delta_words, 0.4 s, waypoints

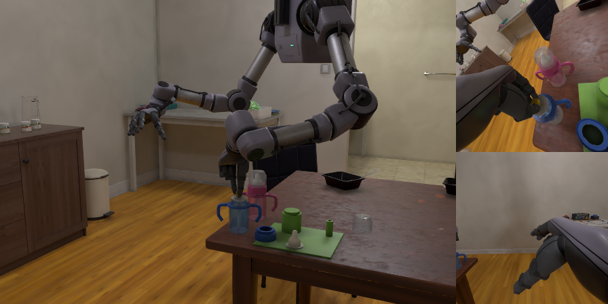R -277 243 1579, 31 68 -67, -64 -37 -67, 96, tips 15 -12 123, 26 105 124, 5 106 125, -16 106 122, -40 102 103. L 32 350 1212, 1 100 1, 18 1 -98, 8, tips 15 -35 124, 22 -60 125, 5 -56 124, -12 -44 55, -28 -40 50. Base. Camera 475, 0 19 98, 100 0 0

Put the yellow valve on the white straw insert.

R right 0t500500500i500500500r500500500 L right 1 down 9 away 1 close 8t505463481i498524489m500516491r500500500l500500500 B500500500
